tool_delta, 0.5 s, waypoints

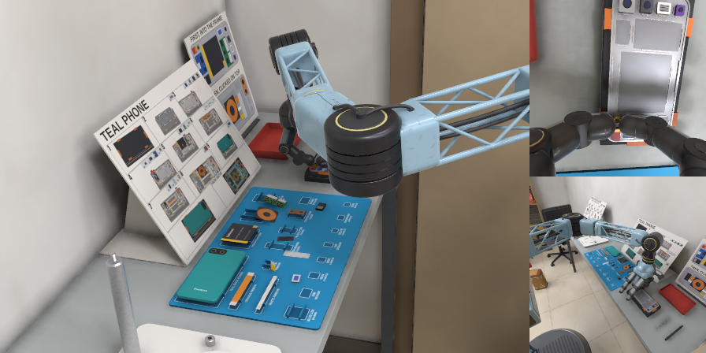R 68 732 1456, 16 99 7, 94 -13 -31, 3, tips 0 -15 158, 30 120 160, 0 11 161, -30 120 161. Camera 759, -3 46 89, 100 7 0

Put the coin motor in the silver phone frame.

R497498501507495500497t500501499i500500500m500499499r500501499
